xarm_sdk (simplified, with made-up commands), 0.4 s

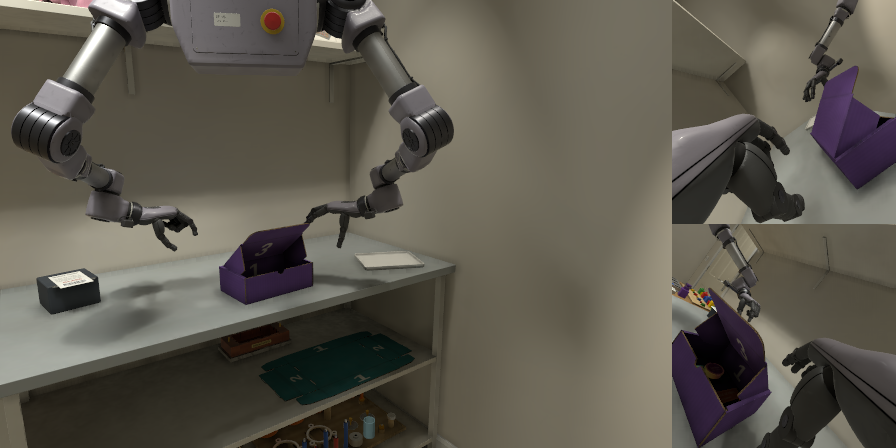R 245 -205 156, 25 46 -85, 41 75 53, 96, tips 15 -12 123, 26 106 124, 5 106 125, -16 106 122, -39 101 104. L 245 199 156, 24 -47 -85, -39 75 -53, 35, tips 15 -12 124, 24 -81 126, 5 -44 74, -11 -40 66, -27 -37 60. Base. Camera -1046 -1 461, 96 -18 -21, -18 -98 0
right.set_servo_cartesian([245.0, -204.9, 155.7, 148.2, 0.0, 151.3])
right.set_gripper_position(850)
right.move_thumb(15.0, -12.2, 122.7)
right.move_index(26.0, 105.9, 123.9)
right.move_middle(5.0, 106.5, 125.3)
right.move_ring(-16.1, 106.5, 121.9)
right.move_little(-39.5, 101.0, 103.8)
left.set_servo_cartesian([245.4, 199.5, 156.0, -147.9, -0.2, -152.5])
left.set_gripper_position(309)
left.move_thumb(15.0, -12.3, 124.1)
left.move_index(23.5, -80.7, 125.6)
left.move_middle(5.0, -43.8, 74.1)
left.move_ring(-11.3, -39.7, 65.9)
left.move_little(-27.0, -37.2, 59.9)
base.move(0.0, 0.0, 0.0)

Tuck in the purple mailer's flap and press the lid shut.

right.set_servo_cartesian([255.6, -149.9, 245.4, 154.2, -20.1, 151.1])
right.move_thumb(15.1, -11.5, 123.1)
right.move_index(26.3, 105.9, 123.9)
right.move_middle(5.0, 106.7, 125.3)
right.move_ring(-16.2, 106.3, 121.9)
right.move_little(-39.6, 102.4, 103.4)
left.set_servo_cartesian([288.3, 98.2, 142.7, -138.1, -8.2, -151.6])
left.set_gripper_position(306)
left.move_thumb(15.2, -12.6, 124.9)
left.move_index(23.5, -80.9, 125.6)
left.move_middle(5.0, -43.8, 74.2)
left.move_ring(-11.4, -39.8, 65.2)
left.move_little(-27.2, -37.1, 60.0)
base.move(-0.1, 0.1, 0.0)
